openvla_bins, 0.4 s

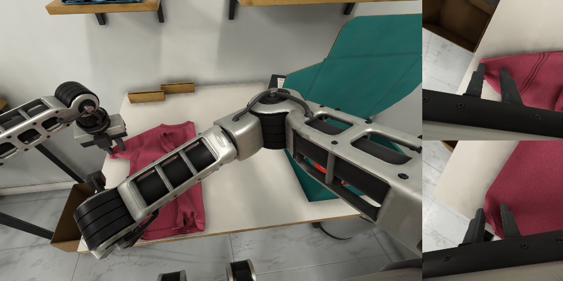R -192 194 416, -27 44 85, 61 -61 51, 26. L -295 25 560, -5 54 84, 93 -29 24, 26. Base. Head -8 50. Camera 1248, 0 -64 -77

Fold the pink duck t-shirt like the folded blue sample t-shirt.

128 129 129 128 128 128 61 128 131 131 128 128 128 60 128 128 128 128 128
